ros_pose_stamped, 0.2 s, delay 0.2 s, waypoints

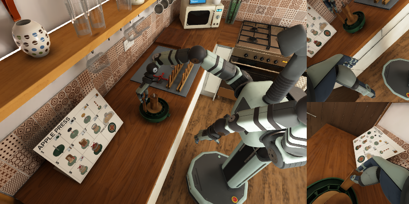R 612 -240 164, -11 30 -95, 89 46 4, 0, tips 13 31 105, 13 49 106, 5 38 52, -8 36 47. L 304 54 161, -40 5 -92, -80 47 37, 81, tips 13 10 103, 18 -89 104, 3 -89 105, -11 -90 102. Base. Camera 609 457 941, -5 -66 -75, -100 9 -1
right_pose: {position: {x: 0.6123, y: -0.2398, z: 0.1636}, orientation: {x: -0.512, y: -0.844, z: -0.102, w: 0.127}}
right_gripper: {position: 0.0000}
right_thumb: {thumb_x: 0.0129, thumb_y: 0.0310, thumb_z: 0.1046}
right_index: {index_x: 0.0132, index_y: 0.0491, index_z: 0.1055}
right_middle: {middle_x: 0.0055, middle_y: 0.0381, middle_z: 0.0524}
right_ring: {ring_x: -0.0083, ring_y: 0.0358, ring_z: 0.0467}
left_pose: {position: {x: 0.3037, y: 0.0541, z: 0.1606}, orientation: {x: 0.500, y: -0.842, z: -0.127, w: 0.160}}
left_gripper: {position: 0.0806}
left_thumb: {thumb_x: 0.0126, thumb_y: 0.0103, thumb_z: 0.1033}
left_index: {index_x: 0.0177, index_y: -0.0890, index_z: 0.1043}
left_middle: {middle_x: 0.0034, middle_y: -0.0895, middle_z: 0.1053}
left_ring: {ring_x: -0.0106, ring_y: -0.0901, ring_z: 0.1021}
base: {forward: 0.0000, left: 0.0000, turn_left: 0.000}

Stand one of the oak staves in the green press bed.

right_pose: {position: {x: 0.6062, y: -0.2426, z: 0.1635}, orientation: {x: -0.514, y: -0.842, z: -0.107, w: 0.120}}
right_thumb: {thumb_x: 0.0139, thumb_y: 0.0395, thumb_z: 0.1014}
right_index: {index_x: 0.0140, index_y: 0.0421, index_z: 0.1027}
right_middle: {middle_x: 0.0054, middle_y: 0.0376, middle_z: 0.0526}
right_ring: {ring_x: -0.0082, ring_y: 0.0354, ring_z: 0.0471}
left_pose: {position: {x: 0.3035, y: 0.0537, z: 0.1607}, orientation: {x: 0.501, y: -0.842, z: -0.125, w: 0.157}}
base: {forward: -0.0003, left: -0.0004, turn_left: 0.000}
